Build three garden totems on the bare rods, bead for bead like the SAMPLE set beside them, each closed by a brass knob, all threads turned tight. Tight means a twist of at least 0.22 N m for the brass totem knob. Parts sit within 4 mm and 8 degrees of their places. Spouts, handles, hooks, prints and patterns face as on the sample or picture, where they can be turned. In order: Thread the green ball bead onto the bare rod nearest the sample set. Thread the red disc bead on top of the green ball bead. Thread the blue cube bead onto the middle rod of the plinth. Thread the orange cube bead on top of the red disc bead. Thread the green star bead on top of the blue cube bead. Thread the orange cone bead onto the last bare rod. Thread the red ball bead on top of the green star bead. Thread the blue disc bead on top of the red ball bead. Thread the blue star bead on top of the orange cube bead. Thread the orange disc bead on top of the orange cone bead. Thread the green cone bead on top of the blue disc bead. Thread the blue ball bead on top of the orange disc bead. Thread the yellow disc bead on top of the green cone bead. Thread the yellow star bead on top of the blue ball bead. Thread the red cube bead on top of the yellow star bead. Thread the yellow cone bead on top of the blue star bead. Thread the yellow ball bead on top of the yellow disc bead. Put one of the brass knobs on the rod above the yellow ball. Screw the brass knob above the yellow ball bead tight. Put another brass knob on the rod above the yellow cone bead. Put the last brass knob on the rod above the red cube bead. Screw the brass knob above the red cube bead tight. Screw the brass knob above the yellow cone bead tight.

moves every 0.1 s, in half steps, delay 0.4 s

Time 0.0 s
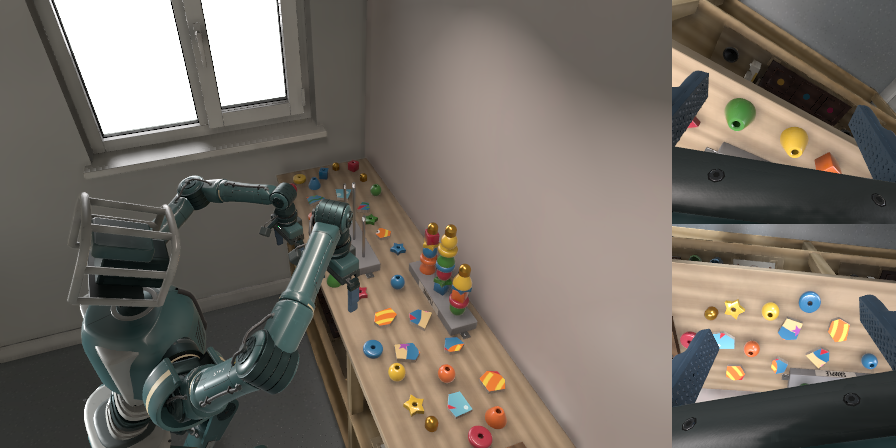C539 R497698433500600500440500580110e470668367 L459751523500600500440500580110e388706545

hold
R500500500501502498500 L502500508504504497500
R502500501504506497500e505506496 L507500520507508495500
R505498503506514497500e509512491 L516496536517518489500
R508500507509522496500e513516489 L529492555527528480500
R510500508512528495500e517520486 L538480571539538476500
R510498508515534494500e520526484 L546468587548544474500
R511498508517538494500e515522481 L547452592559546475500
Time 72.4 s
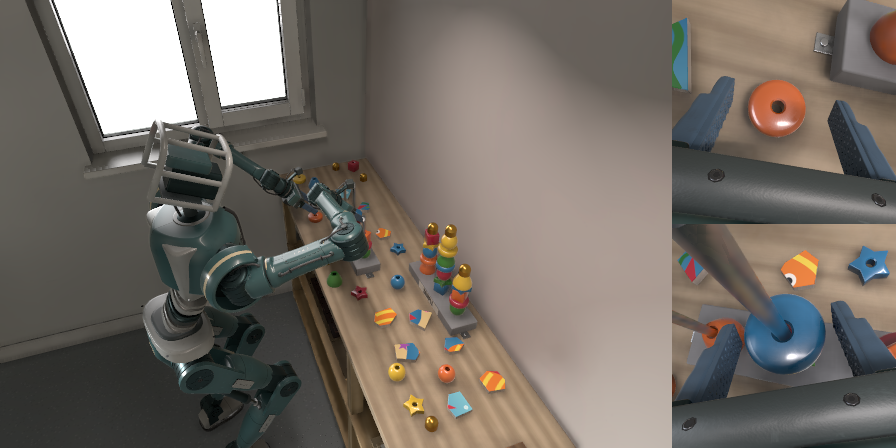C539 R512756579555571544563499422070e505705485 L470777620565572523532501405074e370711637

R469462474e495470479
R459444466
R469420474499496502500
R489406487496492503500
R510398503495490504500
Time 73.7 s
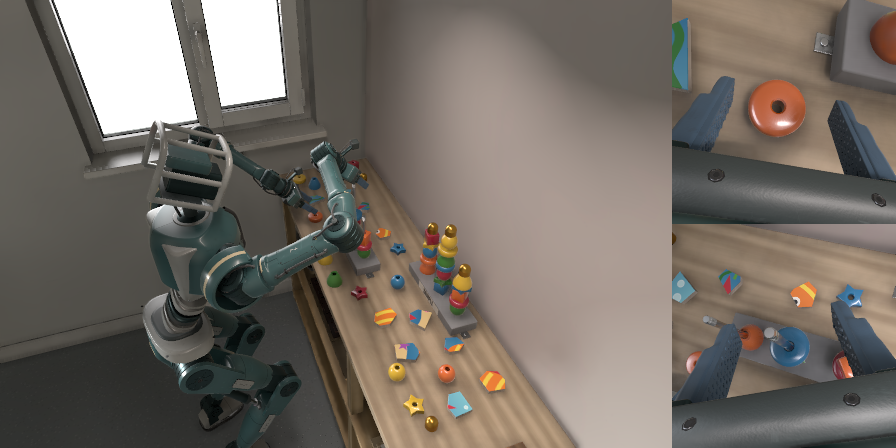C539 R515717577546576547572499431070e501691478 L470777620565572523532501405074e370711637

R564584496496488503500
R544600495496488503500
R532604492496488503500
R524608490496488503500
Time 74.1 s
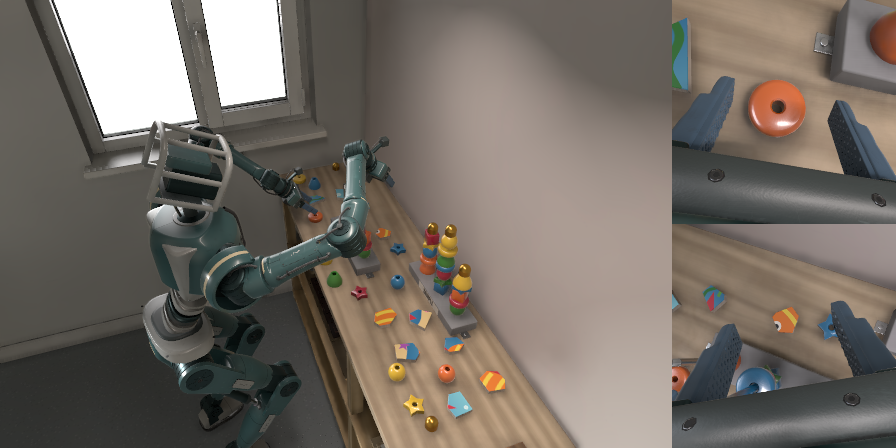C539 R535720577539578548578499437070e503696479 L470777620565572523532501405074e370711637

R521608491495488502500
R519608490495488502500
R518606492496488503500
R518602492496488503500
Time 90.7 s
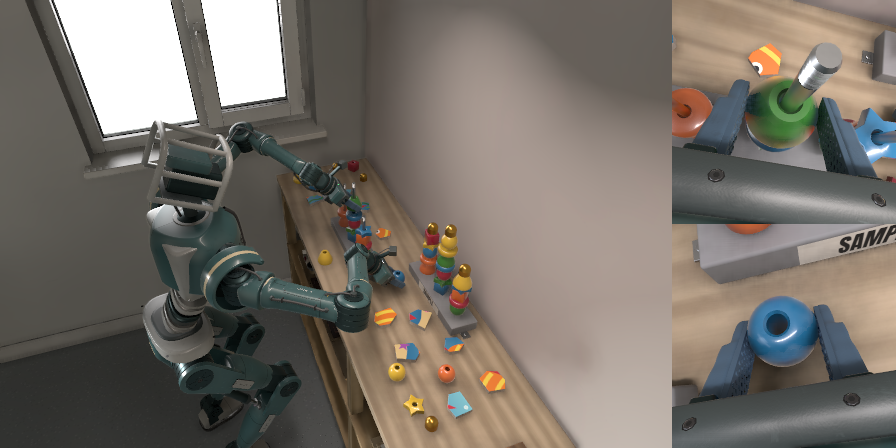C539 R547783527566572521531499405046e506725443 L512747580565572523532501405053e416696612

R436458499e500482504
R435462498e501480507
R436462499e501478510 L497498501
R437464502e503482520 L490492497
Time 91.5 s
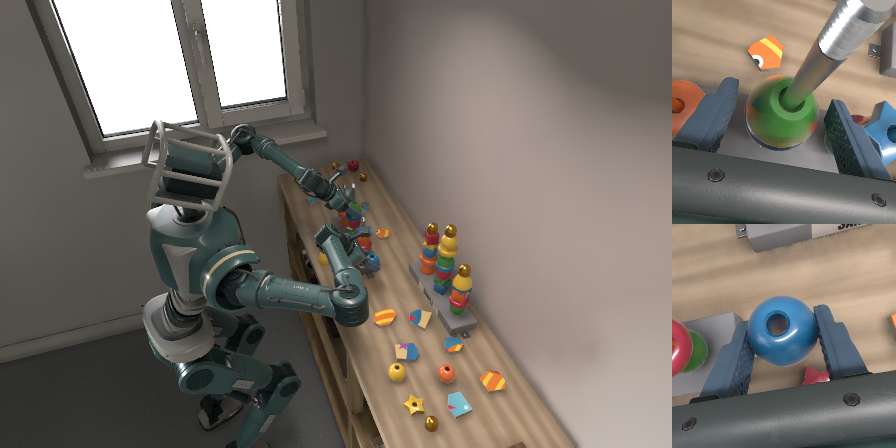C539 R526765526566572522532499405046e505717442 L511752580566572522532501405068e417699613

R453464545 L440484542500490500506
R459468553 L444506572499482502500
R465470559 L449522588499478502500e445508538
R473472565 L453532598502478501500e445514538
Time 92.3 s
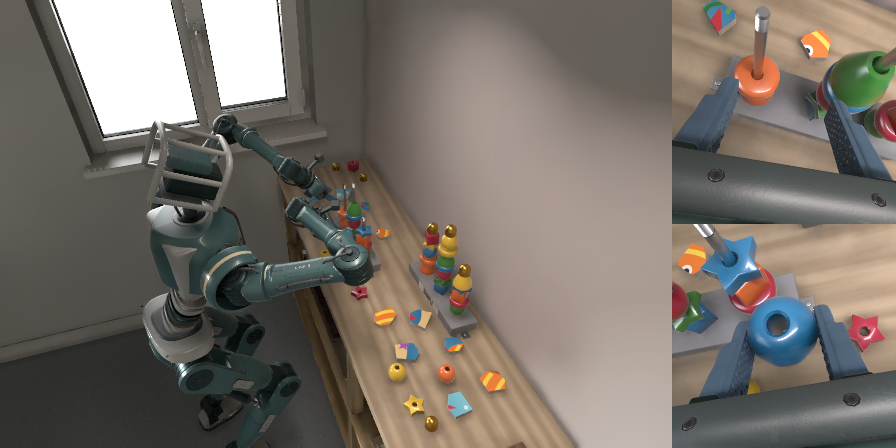C539 R504749542566572521531499405046e508707465 L491746594562572531544501410070e401693622

R485478569 L455532598500476500500
R485476569 L456532597502478501500e451522519
R485476569 L458532598502478501500e456520514
R483476568 L458530598500476500500e457520513
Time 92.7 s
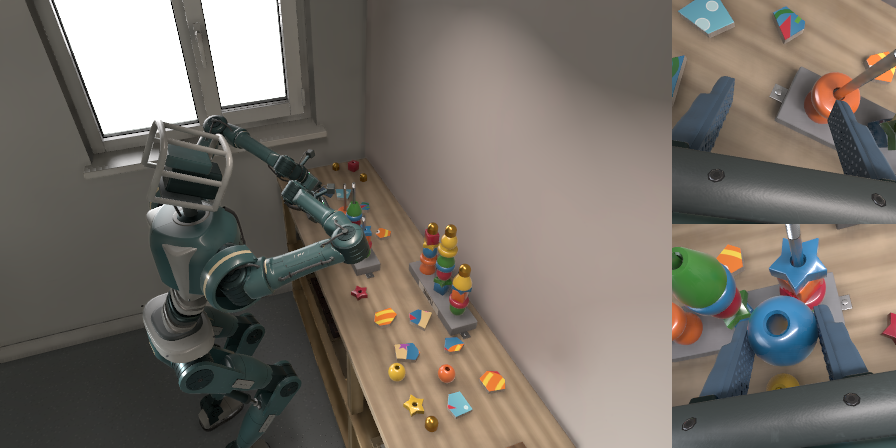C539 R500744556566572521531499405046e506703481 L482753615557572540557501418074e389698630

R483478568 L455534598500476500500e459524512
R484478571 L455532598500478500500e460524510
R485478569 L455532598500478500500e466522509
R484478567 L455532598500478500500
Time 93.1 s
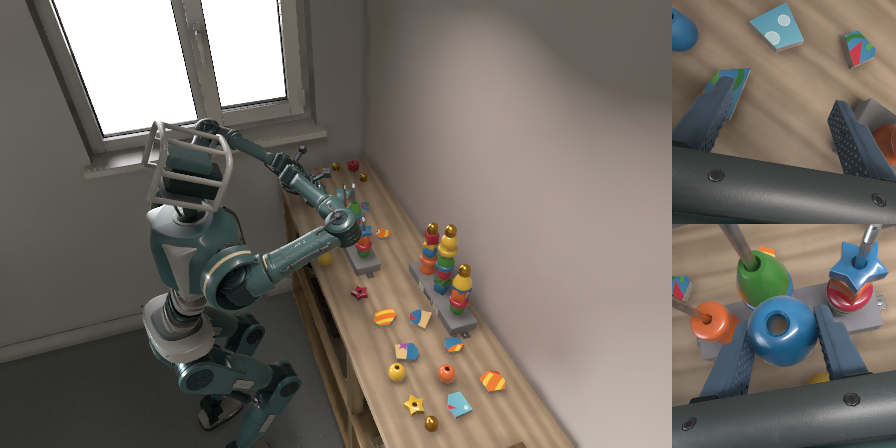C539 R497740571566572521531499405046e501701494 L473760635549572549570501428074e379703634

R485478565 L456532597500478500500
R487482557 L456532597500478500500
R489484544 L456532597500476500500e487514502
R493488530 L457530591500478500500
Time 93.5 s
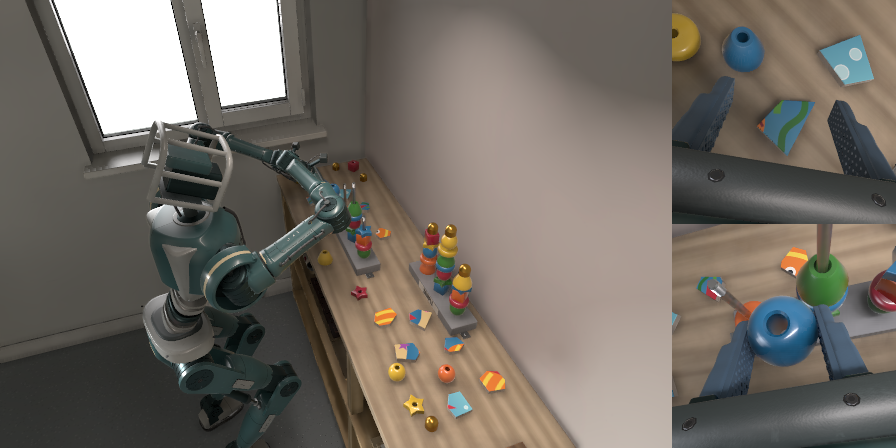C539 R494735585566572521531499405046e494699506 L464767656540572556581501441074e371708636

R497492519 L462524582502480501500
R498496508 L471520562502486501500
L483514539500492500500
L493504517500496500500
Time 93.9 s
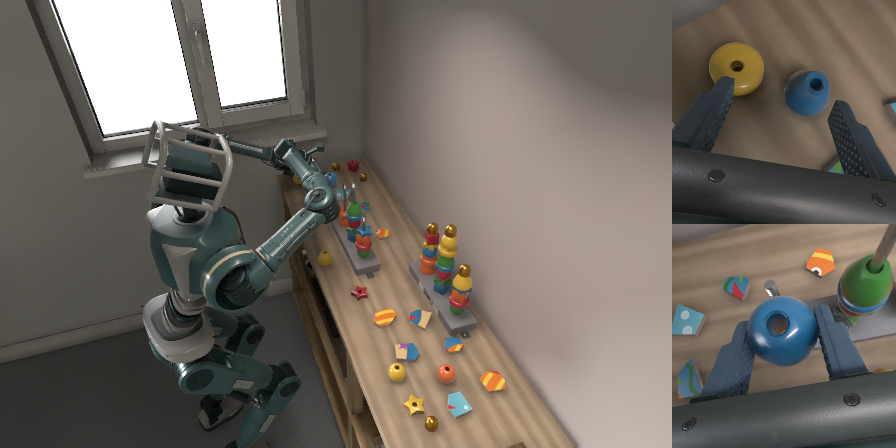C539 R492732596566572521531499405046e487698516 L455774676530572562589501455074e366712637

L497500505
hold
hold
R513500505 L503508506
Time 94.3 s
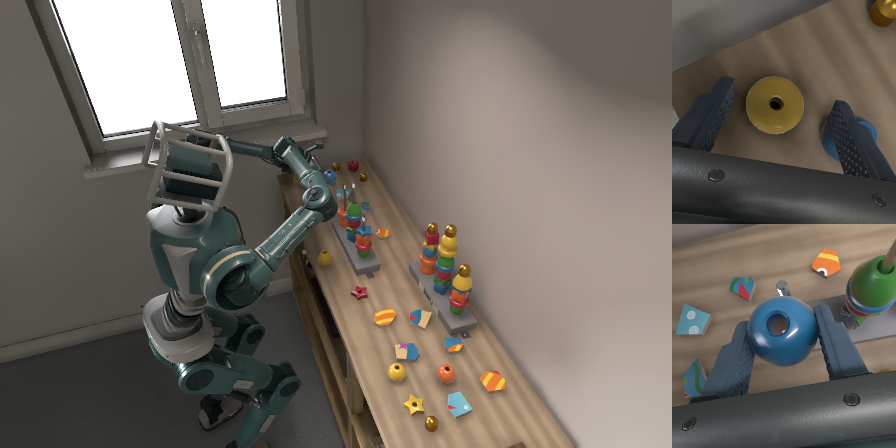C539 R491731598566572521531499405046e485698518 L450777687525572565593502462074e366715638

R526500510 L506516515
R548504517 L506534517
R557504520 L507548513
R550508516501500498500 L503550506
R533512511 L501540503e513510501
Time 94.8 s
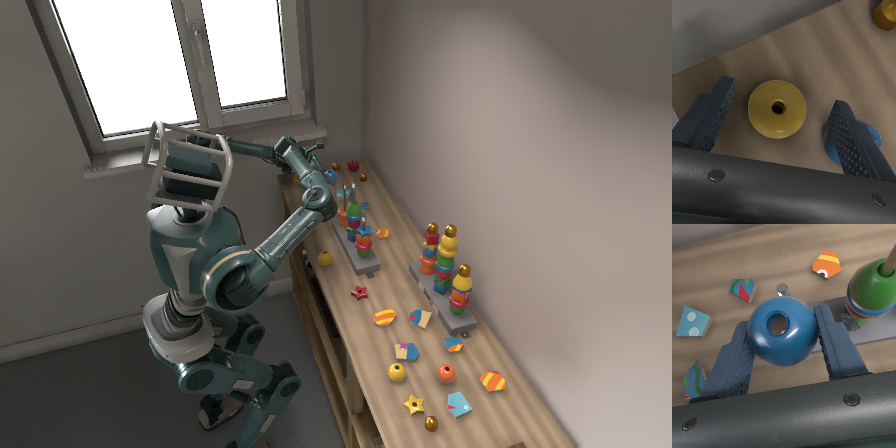C539 R492731598567571522531499405046e485698518 L450778688524572565593502463074e367715638

R516516504 L500526500
R504518500 L500518500501500498460
R500520500 L500512500500500500460
R499520502 L500506500500500500460
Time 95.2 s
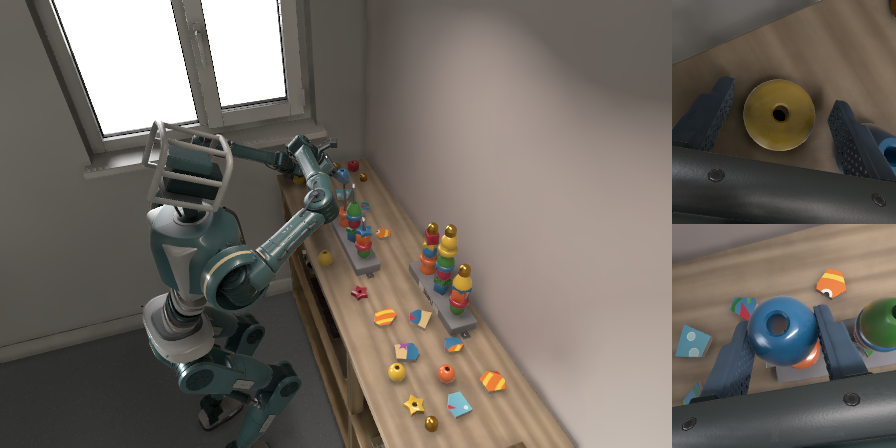C539 R502732602567572521531499405046e486700518 L451787691524572565593502463074e370719638

R500524500 L500502500500500500460
R498528499 L500502500500500500490
R498538499 L500502500500500500490
R500548500 L500500500500500500490
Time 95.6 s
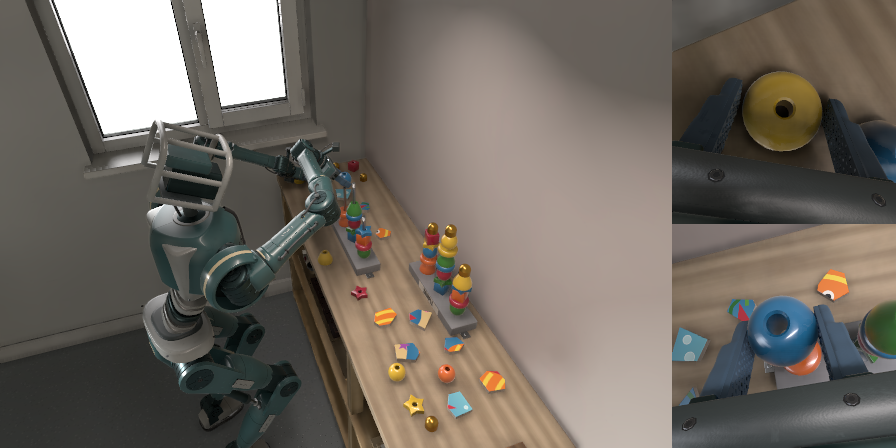C539 R504736602567571522531499405046e487702518 L451791691524572565593502463063e371720638

R500562500 L500494500
R500570500 L500486500
R500570500 L500470500
R500562500 L502458496
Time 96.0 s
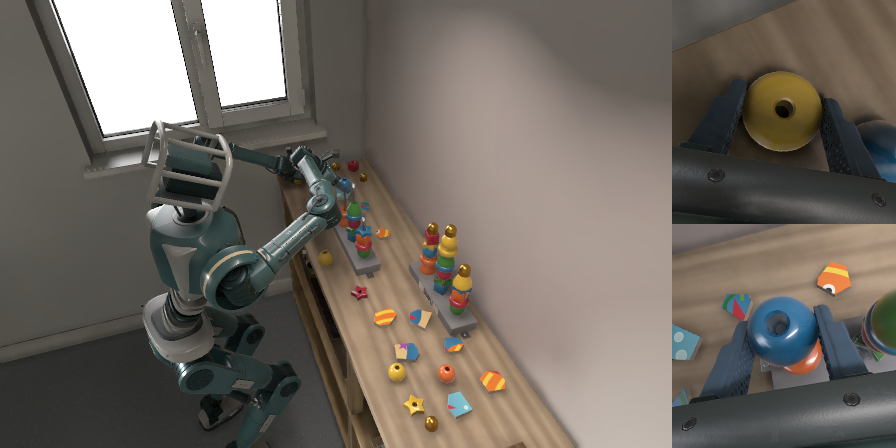C539 R504743602567571522531499405046e488705518 L451791691524572565593502463057e372720638

R498548499 L506446485500502500500
R498534499 L511442472500506500500
R498520499 L519444458500508500500
R500512500500500500515 L522450448500512500500e493474496
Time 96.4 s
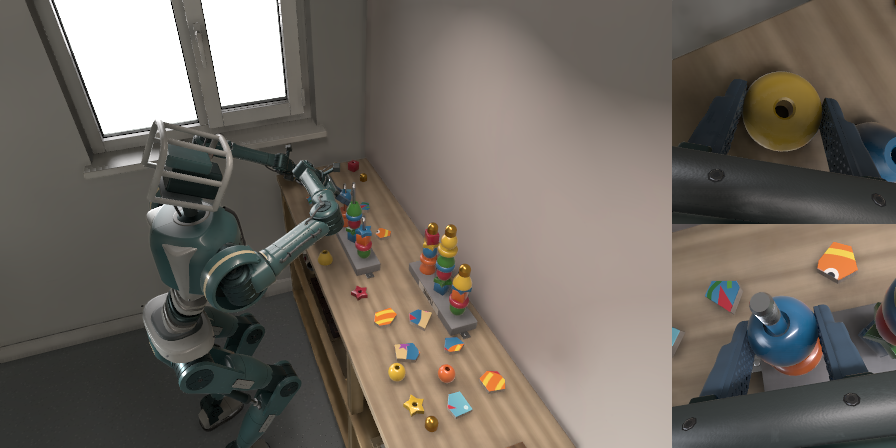C539 R505757602567571521531499405046e489712519 L451787691524572565593502463057e371719638

R500506500 L526458441500514500500e496472495
L527462439500514500500
L528464436500514500500
R498500499 L528464436500514500500
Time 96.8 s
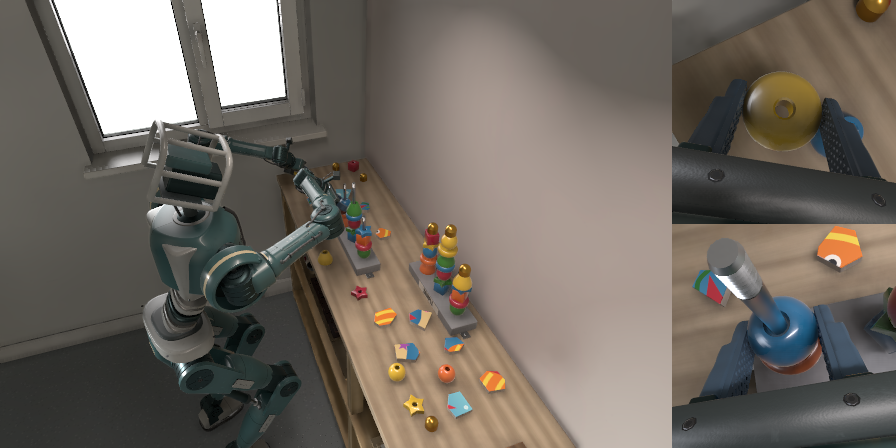C539 R504764602567571522531499405046e490716519 L454776684527572564591502459057e368715638

R490492497 L528464438500514500500
R480480491 L526466437500514500500
R461462483 L527466435500514500500
R449450472500500500509 L528464436500514500500e515478494
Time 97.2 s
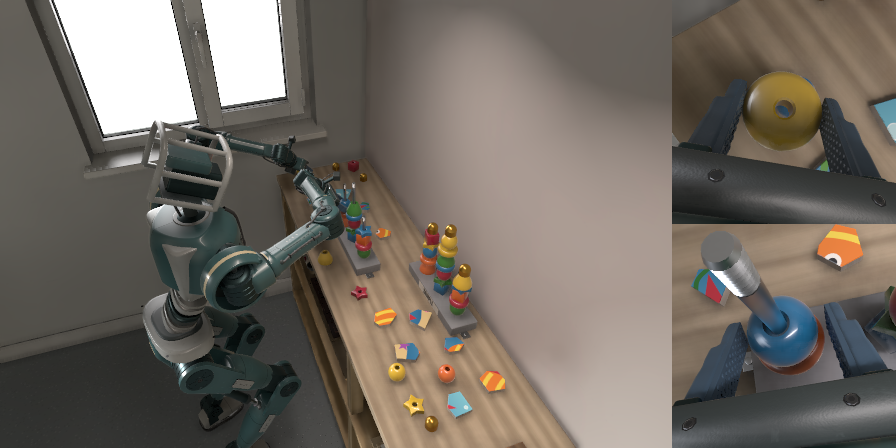C539 R505765602567571522531499405061e490716519 L459768671534572561586502450057e368710637

R459458446499504502500 L528464438500514500500e518472492
R481476419498508504500e529470456 L526466437500514500500
R503496399498510508500 L527466435500514500500
R517506391498512508500 L528464436500514500500
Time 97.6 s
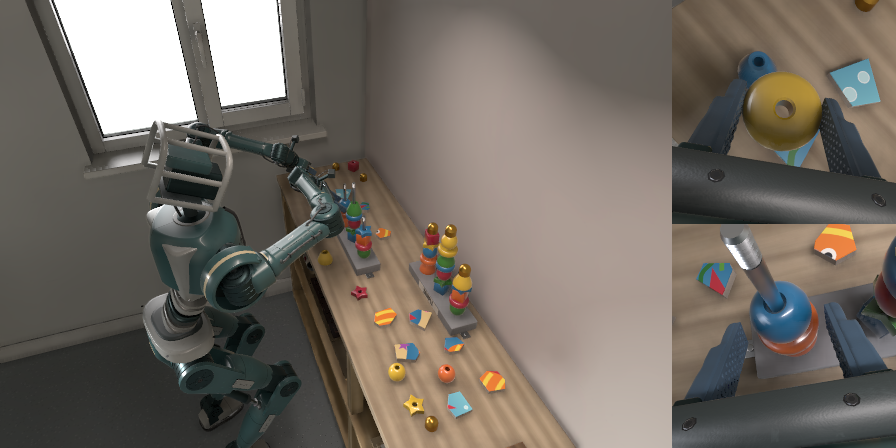C539 R500761601567571522531499405061e489714519 L464762660539572557582502442057e369708636

R524512385498514508500 L528464438500514500500
R526514386496514507500 L528464436500514500500
R526516386496514507500 L527464435500514500500
R526516386498514508500 L526466437500514500500e526474487
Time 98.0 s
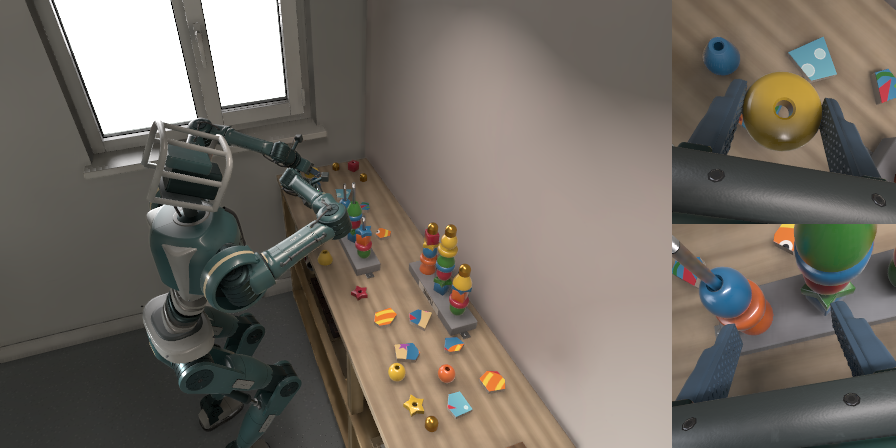C539 R495755586566573519528499404070e495708510 L470754646545572553575501434057e373702635

R527516385498514508500 L526466437498514499500e528472483
R526516386498512508500 L528464438498514499500
R526516386498512508500 L528464436500514500500
R526514386498514508500e507510387 L528464436500514500500
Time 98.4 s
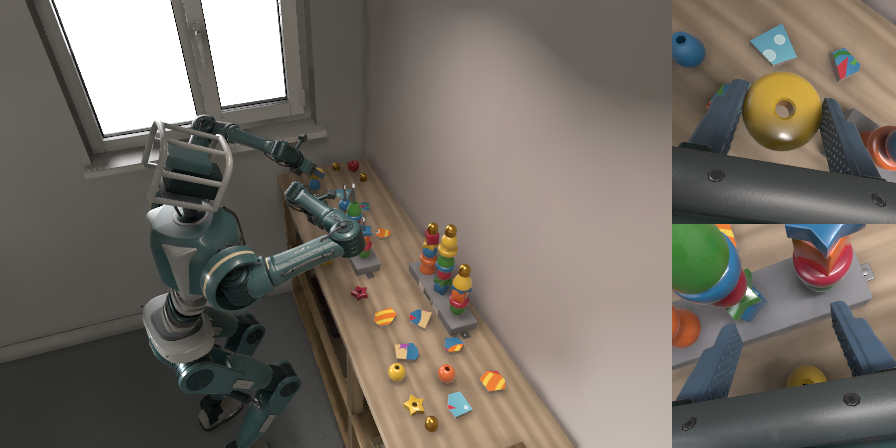C539 R499757562564576512519500402070e504709493 L475747633550572548569502427057e378699633

R526514386498514508500e496510386 L527466435500514500500
R525514388498514508500e488514381 L526466437500514500500
R527514389498512508500e477520376 L526466437500514500500
R528514390499512506500e465524376 L526464437500514500500
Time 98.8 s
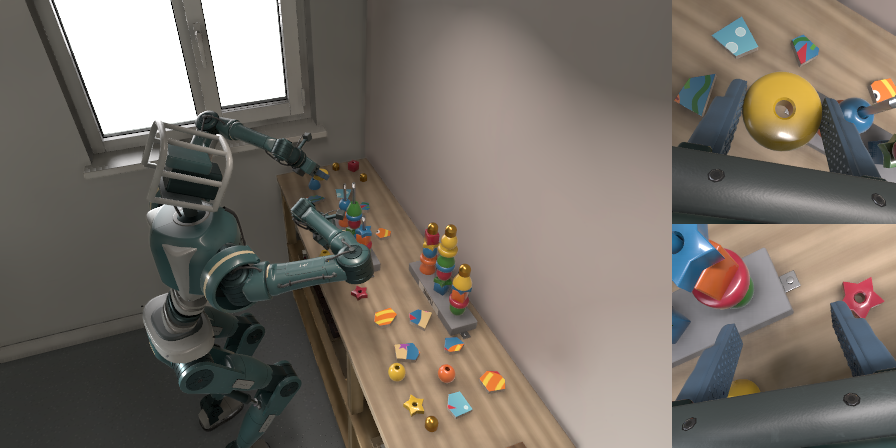C539 R505761536560580505509500400070e509711471 L482739618555572542560501420057e384693629

R533514390499514506500e454526376 L527462435501514498500
R535514391501514507500e440532380 L528464438500514500500
R538514393501512507500e429532381 L526466437500514500500
R541514392501512507500 L526466437500514500500
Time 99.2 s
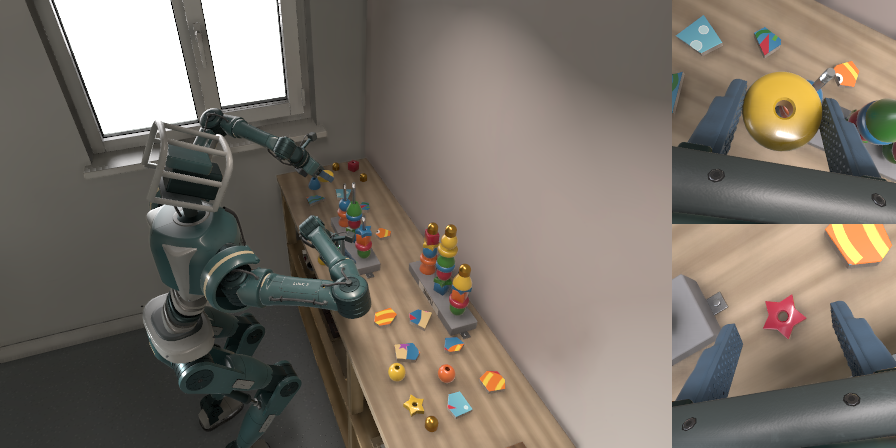C539 R509764515556583500501500400070e506714446 L486733606558572537553501415057e390689625

R544514394499514506500 L526466437501514498500
R544514394499514506500 L527466439498514499500
R545514397501512507500 L522470448500512500500
R546514395501512507500 L517476457500510500500
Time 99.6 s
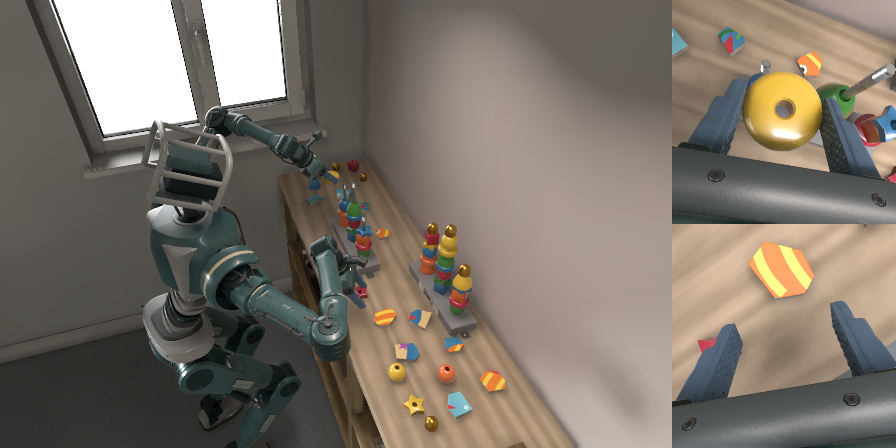C539 R517767490550586496491500400070e494721420 L492724591562572530543501410057e397684619

R546514395501514507500e434522459 L512484470
R546514395501514507500e444522469 L509490484498504499500
R547514398501512507500e455518478 L504496493
R545514397501512507500
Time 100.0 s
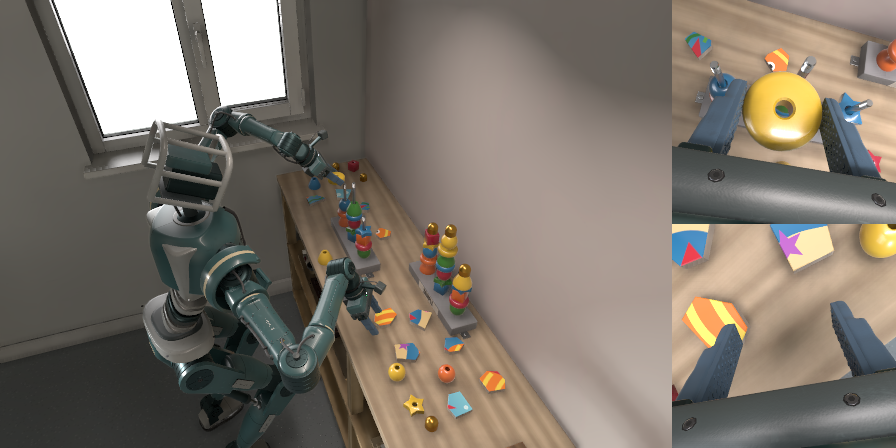C539 R525770468545589492482500402070e476726404 L497718579565572524534501406057e403682613

R545514397502512505500
R545514397502514505500
R545512402502512505500e490506497
R540512410502510505500
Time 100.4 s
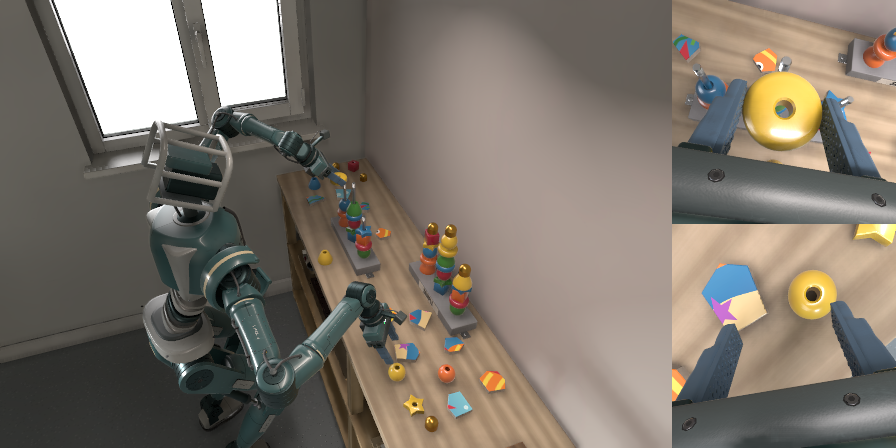C539 R534773449540591489474500403070e464730397 L499716576566572522532500405057e405681611

R530508432501508503500
R519506458499506502500
R510502482
R503500495
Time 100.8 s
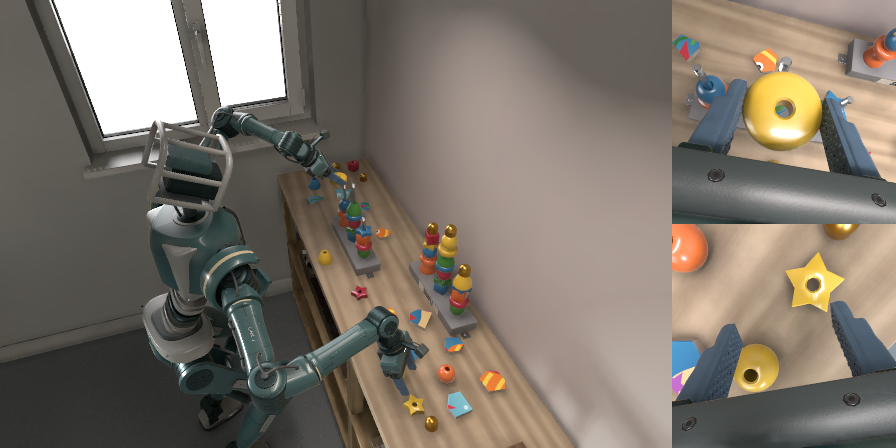C539 R544776425533593488465500406070e460731395 L499716576566572522532500405057e405681611

R500500500500500500500
hold
hold
R499508502 L511500504
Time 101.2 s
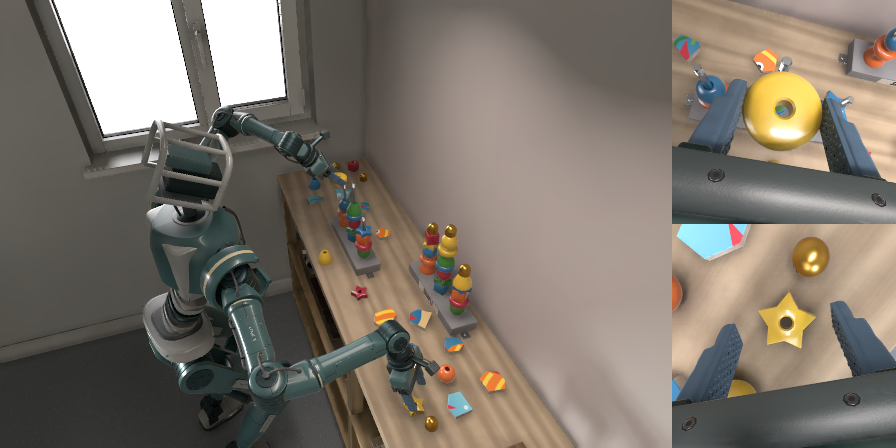C539 R547777417532594487462500408070e460731395 L499716576565572522532500405057e405681611

R497520501 L526500510502500501500
R497536501 L546502516
R497548501500498500500 L557504517
R500546500 L549508518
R500538500 L533512511
